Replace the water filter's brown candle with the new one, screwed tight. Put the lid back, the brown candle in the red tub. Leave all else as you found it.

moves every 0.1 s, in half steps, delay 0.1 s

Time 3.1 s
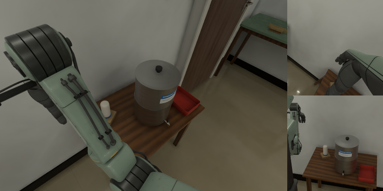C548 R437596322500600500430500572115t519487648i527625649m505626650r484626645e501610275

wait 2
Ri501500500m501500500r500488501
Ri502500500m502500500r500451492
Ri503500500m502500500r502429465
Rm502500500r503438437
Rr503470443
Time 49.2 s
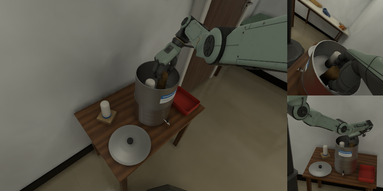C548 R534634408500600500413500451045t518524649i531589650m508587650r487552567e559557344

R501500497500550500500t501493500i499507500m500508500r500498505
R499500498500556500500i500506500m500506500r500497508
R500500500502560499500t500497500i500503500m500503500r500497509
R500500500502568499500i501499500r500499507
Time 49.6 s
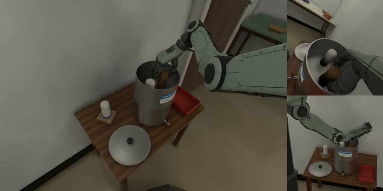C548 R534634408500600499401500484057t519518649i530595650m508594650r487549573e561569334

R500500500501574502500t500501500i500498500m500499500r500500505
R500500500501578502500r500500503
R499500498500578500500
R499500498502576499500
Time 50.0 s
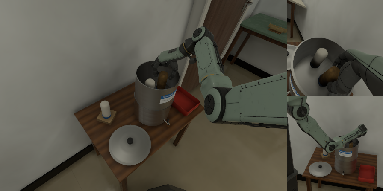C548 R534634408500600499408500540056t519518649i531593650m508593650r487549579e562582317

R500502500502572499500
R500502500502568499500t500502500i500497500m500498500
R500500500502558499500t500506500i500494500m500494500
R498500501500542500500t500509500i500491500m500491500
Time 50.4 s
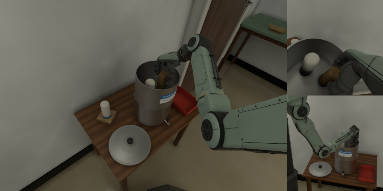C548 R534634408500600500441500581054t519519649i530592650m508592650r487549579e559590303

R498502501500524500500t500510500i500495500m500495500
Rt500499500i500495500m500495500
R500502500499504498500t501502500i500498500m500499500
R500502500500498500500t503517497i499491498m500492498r500500498
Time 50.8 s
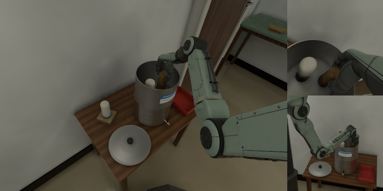C548 R534634408500600500455500589044t518523649i531586650m508586650r487549579e558592298

R500502500500480500500t504533491i498485496m499486495r500500496
R500500500500458500500t505540487i498481494m499482493
R500500500500442500500r500500496
R500500500500432500500t504539487i498479494m500481493r500500497
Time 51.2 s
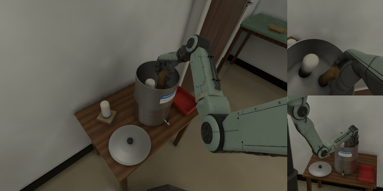C548 R534634407500600500437500578040t519526648i531585650m508584649r487549576e559591301

R500500500500428500500r500500497
R500500500500424500500r500501497
R500500500498422501500t503537488m499482494r500501497
R500500500498424501500
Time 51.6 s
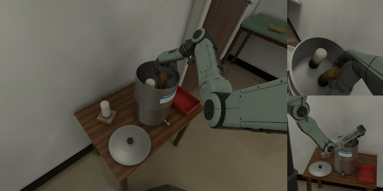C548 R534634408500600500405500533040t519526648i531585650m508584649r487549572e561584314

R500500500500426500500t503535489i498480495r500501497
R500500500500432500500m500483494
R500500500500440500500t503534489i498481495r500501498
R500500500499444498500t503533490r500501498
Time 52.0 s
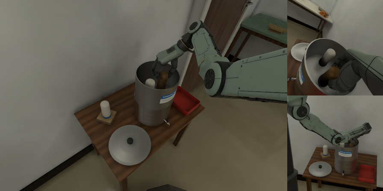C548 R534634408500600500402500479040t519526648i531585650m508585650r487550569e562571331

R500500500499448498500m499484494
R501500502500456500500
R502500499500466500500t502523494i498487497m500489496
R500502500500482500500t500507499i499496499m500496499
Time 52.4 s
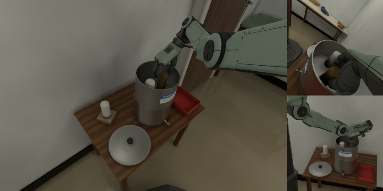C548 R534634408500600500416500446040t519526648i531585650m508585649r487551567e559557344

R500502500500498500500t500499500i501500500m501500500r500500501
R503502501500504500500i500501500m500501500
R503502501500508500500t500499500i500501500
R501502502499524498500i500501500m500501500
